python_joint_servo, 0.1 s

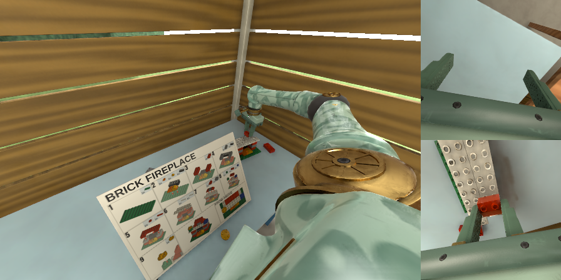R joints 72 83 -74 67 119 -91 120, 410 -662 847, 1 0 -100, 94 -35 1, 31. L joints 106 73 -78 137 147 -125 109, 351 290 1009, 0 0 -100, 0 100 0, 110. Torso joints 263. Base. Head -48 40. Camera 155 -63 1309, 51 -57 -64, -74 -67 0
right.servo_j([1.259, 1.455, -1.297, 1.161, 2.079, -1.584, 2.096])
right.gripper.move(0.031)
left.servo_j([1.848, 1.280, -1.363, 2.386, 2.562, -2.181, 1.898])
left.gripper.move(0.110)
torso.move(0.263)
base.move(0.000, 0.000, 0.000)
head.move(-0.839, 0.699)

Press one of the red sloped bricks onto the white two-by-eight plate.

right.servo_j([1.247, 1.449, -1.300, 1.151, 2.076, -1.565, 2.081])
right.gripper.move(0.000)
